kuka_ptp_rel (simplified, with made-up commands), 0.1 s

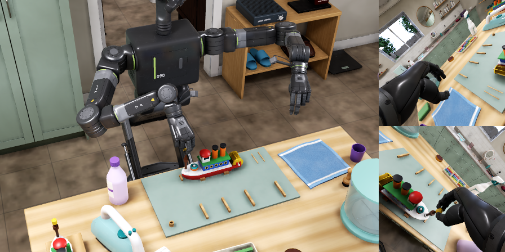R joints 78 32 -62 114 52 -96 59, 484 -80 163, 0 0 -100, 99 17 0, 8, tips 15 34 124, 24 57 125, 6 58 126, -10 41 56, -22 41 51. L joints 99 83 -82 107 97 -46 -2, 503 355 243, 31 -16 -94, -84 41 -34, 34, tips 15 -22 125, 24 -71 125, 6 -72 125, -10 -41 66, -22 -39 60. Torso joints 280. Base. Camera 1788 -594 1429, -71 29 -64, 37 93 1

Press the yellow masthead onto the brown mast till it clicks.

R: PTP_REL {A1 -0.07, A2 -0.05, A3 -0.07, A4 -0.04, A5 -0.11, A6 0.05, A7 0.02}
R: GRIP(0.0)
L: PTP_REL {A1 -0.01, A2 0.02, A3 0.00, A4 -0.02, A5 0.05, A6 0.02, A7 -0.06}
L: GRIP(34.7)
